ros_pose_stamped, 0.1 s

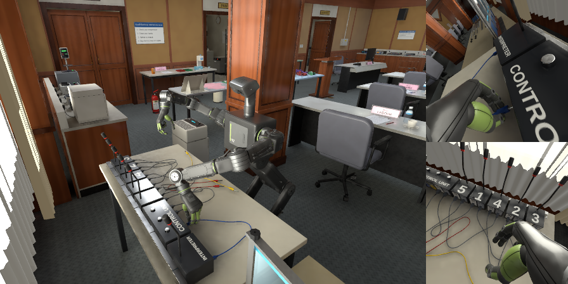R 383 -341 1078, -34 36 -87, 93 0 -37, 44, tips 15 17 124, 24 76 125, 7 77 125, -10 41 66, -21 39 60. L 559 223 842, 2 1 -100, 18 -98 0, 8, tips 15 -35 125, 24 -57 125, 6 -58 125, -10 -43 56, -22 -42 51. Base. Camera 984 1023 1642, -52 -75 -40, -82 57 0
right_pose: {position: {x: 0.3828, y: -0.3412, z: 1.0783}, orientation: {x: -0.708, y: -0.657, z: 0.002, w: 0.257}}
right_gripper: {position: 0.0443}
right_thumb: {thumb_x: 0.0150, thumb_y: 0.0172, thumb_z: 0.1242}
right_index: {index_x: 0.0235, index_y: 0.0764, index_z: 0.1255}
right_middle: {middle_x: 0.0065, middle_y: 0.0767, middle_z: 0.1252}
right_ring: {ring_x: -0.0095, ring_y: 0.0406, ring_z: 0.0659}
right_little: {little_x: -0.0213, little_y: 0.0393, little_z: 0.0595}
left_pose: {position: {x: 0.5591, y: 0.2225, z: 0.8416}, orientation: {x: -0.996, y: -0.088, z: -0.008, w: 0.002}}
left_gripper: {position: 0.0077}
left_thumb: {thumb_x: 0.0149, thumb_y: -0.0350, thumb_z: 0.1247}
left_index: {index_x: 0.0240, index_y: -0.0575, index_z: 0.1254}
left_middle: {middle_x: 0.0061, middle_y: -0.0579, middle_z: 0.1253}
left_ring: {ring_x: -0.0103, ring_y: -0.0432, ring_z: 0.0558}
left_little: {little_x: -0.0221, little_y: -0.0416, little_z: 0.0510}
base: {forward: 0.0000, left: 0.0000, turn_left: 0.000}

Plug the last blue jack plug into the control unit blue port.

right_pose: {position: {x: 0.3830, y: -0.3413, z: 1.0782}, orientation: {x: -0.709, y: -0.657, z: 0.002, w: 0.257}}
right_gripper: {position: 0.0448}
right_thumb: {thumb_x: 0.0150, thumb_y: 0.0166, thumb_z: 0.1239}
right_middle: {middle_x: 0.0061, middle_y: 0.0772, middle_z: 0.1251}
right_ring: {ring_x: -0.0095, ring_y: 0.0406, ring_z: 0.0661}
right_little: {little_x: -0.0211, little_y: 0.0393, little_z: 0.0595}
left_pose: {position: {x: 0.5618, y: 0.2224, z: 0.8414}, orientation: {x: -0.996, y: -0.088, z: -0.009, w: 0.002}}
left_gripper: {position: 0.0000}
left_thumb: {thumb_x: 0.0159, thumb_y: -0.0484, thumb_z: 0.1205}
left_index: {index_x: 0.0224, index_y: -0.0498, index_z: 0.1226}
left_middle: {middle_x: 0.0058, middle_y: -0.0525, middle_z: 0.1231}
left_ring: {ring_x: -0.0108, ring_y: -0.0428, ring_z: 0.0553}
left_little: {little_x: -0.0217, little_y: -0.0416, little_z: 0.0510}
